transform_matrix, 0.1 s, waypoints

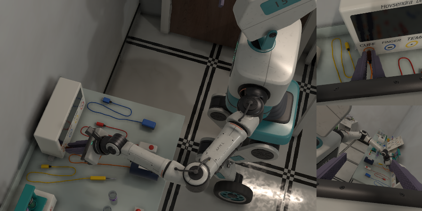R 306 -53 454, -8 94 -33, 95 17 27, 128. L 663 468 53, 76 -1 -65, -1 -100 0, 13. Base. Camera 193 1083 1779, 10 -45 -88, -96 -27 3
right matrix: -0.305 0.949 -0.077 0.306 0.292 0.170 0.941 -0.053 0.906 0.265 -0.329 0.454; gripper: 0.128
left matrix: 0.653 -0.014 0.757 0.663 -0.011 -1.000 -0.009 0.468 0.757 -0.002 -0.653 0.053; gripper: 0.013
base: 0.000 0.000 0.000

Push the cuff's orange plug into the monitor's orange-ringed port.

right matrix: -0.303 0.950 -0.078 0.308 0.292 0.170 0.941 -0.053 0.907 0.263 -0.329 0.453
left matrix: 0.643 -0.012 0.766 0.679 -0.008 -1.000 -0.010 0.470 0.766 0.000 -0.643 0.055; gripper: 0.000
base: 0.001 0.000 -0.001
